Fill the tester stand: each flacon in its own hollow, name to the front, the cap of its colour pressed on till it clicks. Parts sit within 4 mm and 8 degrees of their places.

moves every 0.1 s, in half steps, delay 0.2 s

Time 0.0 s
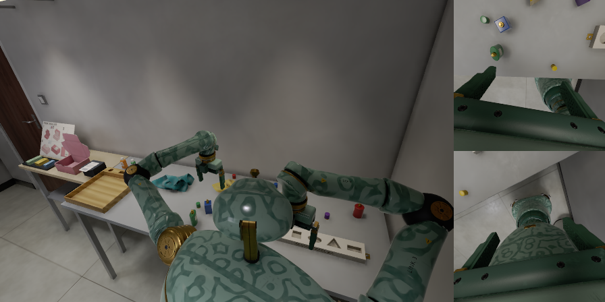C529 R534647367500600500583500444110e601603341 L470656456500600501582500443110e406618424

hold
R499496499 L499496499
R499488499e496484493 L499488499e499492499
R499478496e496470487 L499476499e499482499
R499468496e495460483 L499466496e500470497
R497460497501500499500e494454481 L499458496501500499500e500462494
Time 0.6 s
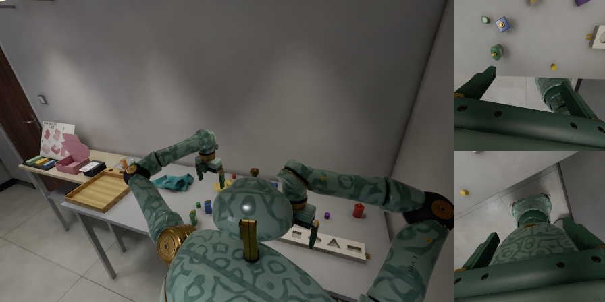C529 R534645367500600500583500444110e600601341 L470654456500600501582500443110e406617424

R499450499e492450480 L499452499e500458494
R500448500e492448480 L500448500e503454494
R501452499e494452481 L500452497e503454494
R500460497e495458486 L499460499e502458496
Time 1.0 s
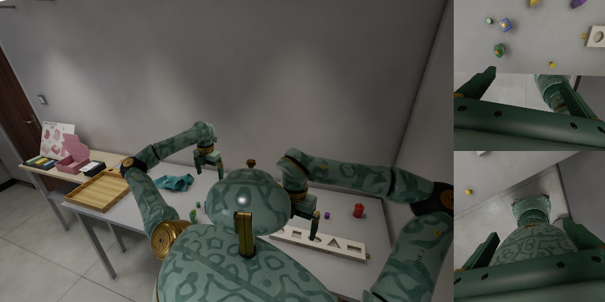C529 R533635366501600501583500444110e599591337 L469645455501600501582500443110e406609423

R499458499e495456486 L500460500e502458496
R499460501e495456486 L500460500e502458496
R500460500e496458487 L499458499e502458496
R499458499e496456487 L499456499e502456496
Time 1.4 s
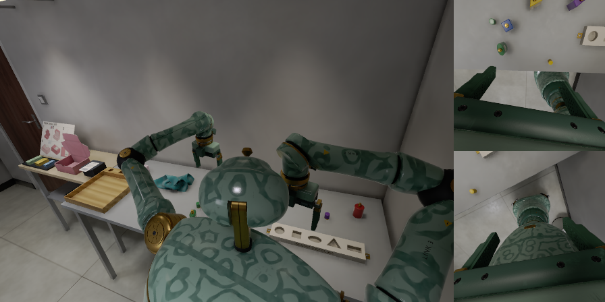C529 R533626366501600501582499443110e597581333 L469635455501600501582500443110e406599422

R500456500e495454486 L500456500e502456496
R500460500e496458487 L500460500e503458497
R500462500e496462490 L500464500e502460496
R500464500e498464491 L500464500e503462497
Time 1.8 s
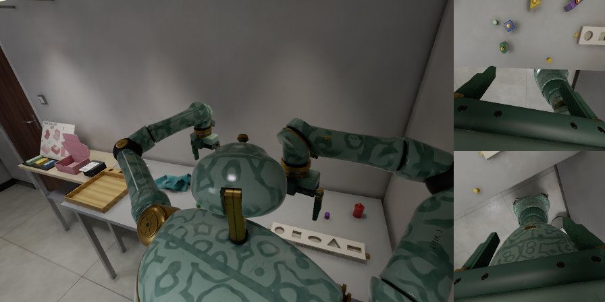C529 R534617366501600500583499444110e596571330 L469626455501600501582500443110e407590421

R501464499e498462491 L500464500e501464499
R500458500e496458490 L501458499e503460497
R499460499501500501500e496460490 L500462497e503460497
R499464499e498462491 L499464499e501464499
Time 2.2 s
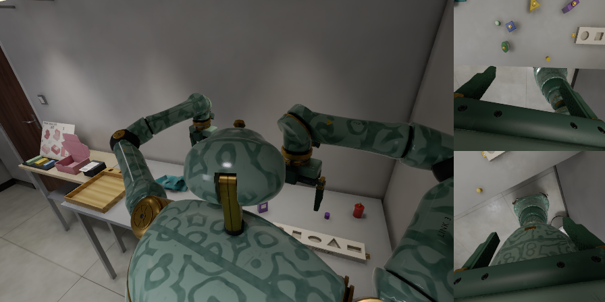C529 R534609366501600501583499444110e595563328 L469618455501600501582500443110e407581420

R500464500e496460493 L500462500e501462499
R501460501e496458493 L500460500e503460497
R501460499e496460493 L500462500e503460497
R501462499e496460496 L500462500e504462499
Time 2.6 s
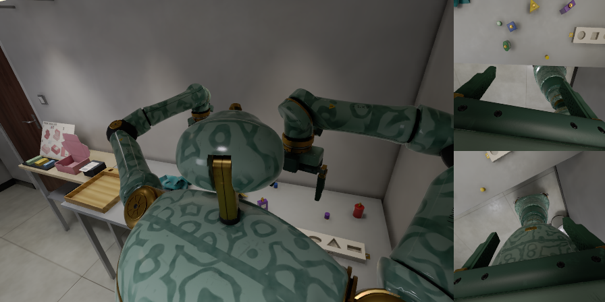C529 R534600366501600501583500444110e594554327 L470610455501600501582500443110e408573420

R500466500e497462497 L500466500499500501500e503464500
R500474500e499466499 L500476500e501470501
R500486500499500501500e499480499 L500488500
R500496500
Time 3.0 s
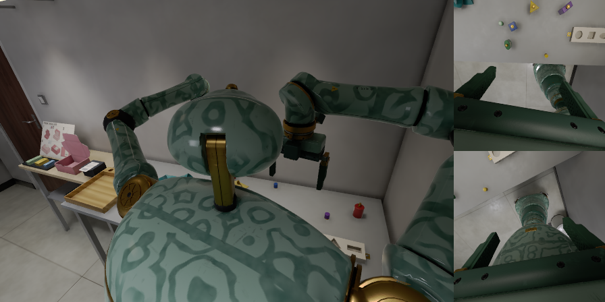C529 R534593367501600501583500444110e593545325 L470602455500600501582500443110e408564419

hold
hold
hold
hold
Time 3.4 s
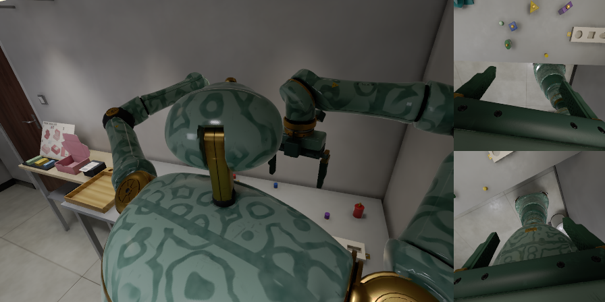C529 R534592367500600500583500444110e593543325 L470601456500600501582500443110e408562419

B501500503
B504501510
B508503517
B511504525
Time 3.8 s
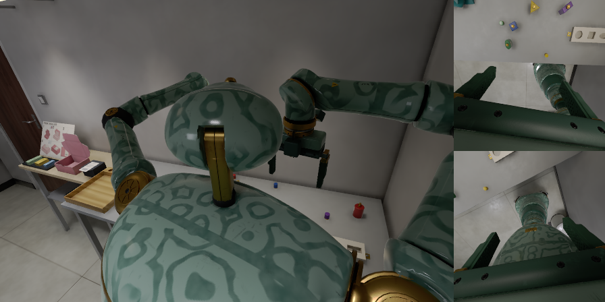C529 R534592367500600500583500444110e593543326 L469601456500600501582500443110e408562419

B513505533
B516506540
B519507546
B522508552
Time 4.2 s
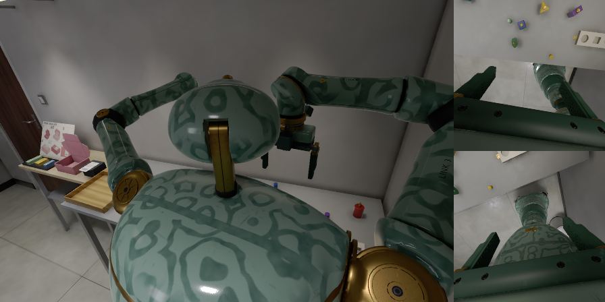C529 R530592376500600500587500452110e593543338 L458601459500600501587500451110e401562418

B524509557
B526510561
B527510565
B528511567
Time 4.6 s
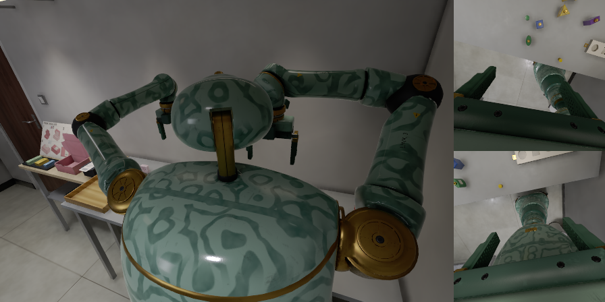C529 R521592393500600500594500466110e590543364 L437601462500600501594500466110e388562413

B528511568
B528511569
B528511569
B528511568
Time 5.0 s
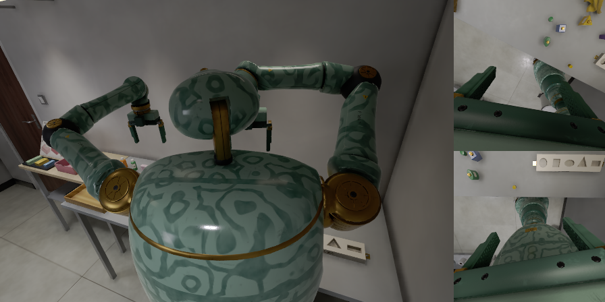C529 R506592411500600500599500487110e580542396 L409601462500600501599500486110e372562403

B527511566
B526510562
B524509557
B522508552
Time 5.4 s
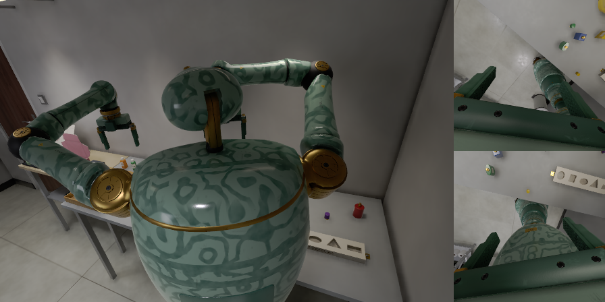C529 R488592425500600500600500507110e563542426 L383601455500600501600500506110e358562390

B520507547
B517506541
B514505534
B511504527
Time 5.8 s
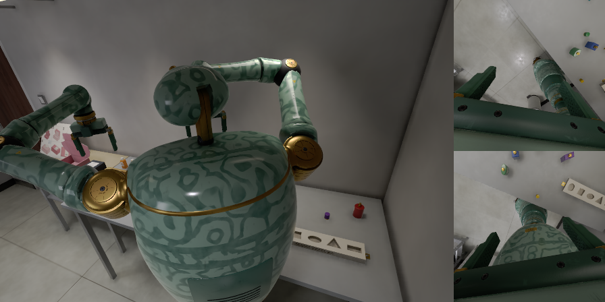C529 R473592434500600500598500522110e546542447 L364601447500600501598500521110e350562378

B508503519
B505502511
hold
hold
